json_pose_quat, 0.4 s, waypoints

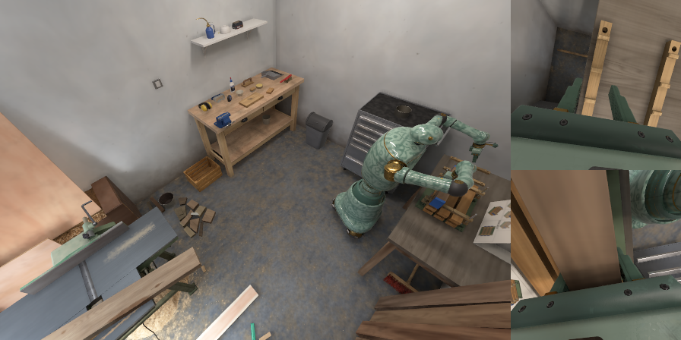R 401 44 952, 0 0 -100, -100 1 0, 59. L 486 557 899, 37 0 -93, -1 -100 0, 46. Base. Camera 156 -1453 2236, -51 41 -75, 69 72 -8
{"right": {"position": [0.401, 0.044, 0.952], "rotation": [0.000, 0.704, -0.710, 0.000], "gripper": 0.059}, "left": {"position": [0.486, 0.557, 0.899], "rotation": [0.001, 0.982, -0.005, 0.189], "gripper": 0.046}, "base": [0.000, 0.000, 0.000]}

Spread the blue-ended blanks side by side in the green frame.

{"right": {"position": [0.401, 0.042, 0.977], "rotation": [0.001, 0.704, -0.711, 0.000]}, "left": {"position": [0.486, 0.557, 0.898]}}
